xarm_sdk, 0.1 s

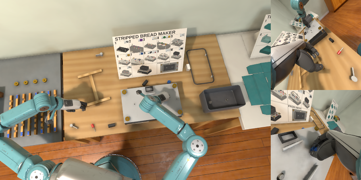R 593 -184 103, 1 0 -100, 70 -71 1, 11, tips 14 34 123, 25 59 124, 6 60 124. L 418 243 144, 0 0 -100, -49 87 0, 35, tips 15 -22 124, 24 -72 125, 6 -72 125. Base. Camera 268 -124 1195, 31 8 -95, 26 -97 0
right.set_servo_cartesian([593.3, -183.6, 102.6, 179.5, -0.5, 44.5])
right.set_gripper_position(97)
right.move_thumb(14.5, 33.8, 123.2)
right.move_index(25.1, 59.2, 124.5)
right.move_middle(6.2, 60.3, 124.0)
left.set_servo_cartesian([418.1, 242.8, 143.6, -179.9, 0.0, -150.7])
left.set_gripper_position(307)
left.move_thumb(14.9, -21.9, 124.3)
left.move_index(23.7, -71.5, 125.1)
left.move_middle(6.3, -71.5, 125.1)
base.move(0.0, 0.0, 0.0)

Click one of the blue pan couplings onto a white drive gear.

right.set_servo_cartesian([595.5, -184.1, 101.6, 179.5, -0.5, 44.5])
right.set_gripper_position(0)
right.move_thumb(17.9, 57.0, 114.0)
right.move_index(21.9, 46.9, 119.9)
right.move_middle(5.5, 50.8, 120.2)
left.set_servo_cartesian([419.9, 242.4, 143.0, -180.0, 0.0, -150.7])
left.set_gripper_position(308)
left.move_thumb(15.5, -21.4, 124.3)
left.move_index(24.4, -71.6, 125.3)
left.move_middle(6.8, -71.6, 125.1)
base.move(-0.1, 0.1, 0.0)
